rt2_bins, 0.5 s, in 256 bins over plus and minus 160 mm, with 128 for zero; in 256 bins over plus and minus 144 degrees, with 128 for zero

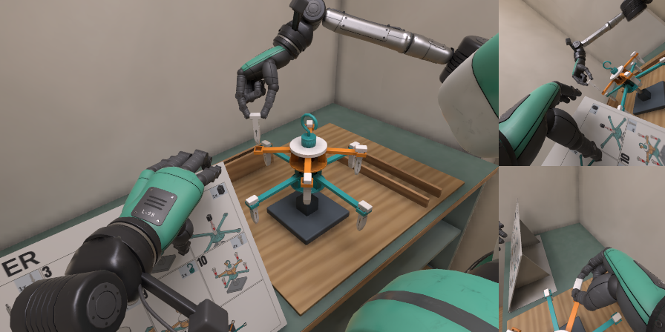R 567 32 281, -41 41 -81, 70 71 0, 9, tips 15 30 124, 16 63 125, 6 46 63, -10 42 56, -22 42 51. L 406 250 266, 54 -39 -74, -34 70 -62, 96, tips 15 12 123, 21 -106 124, 4 -106 125, -13 -107 122, -28 -104 102. Base. Camera 75 360 565, 70 -43 -57, -57 -82 -9

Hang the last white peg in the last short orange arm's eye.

0 127 128 102 128 128 127 255 128 128 128 128 128 128 128 128 128 128 128 128 128 128 128 128 128 128 128 128 128 0 128 128 128 128 128 128 128 128 128 128 128 128 128 128 128 128 128 128
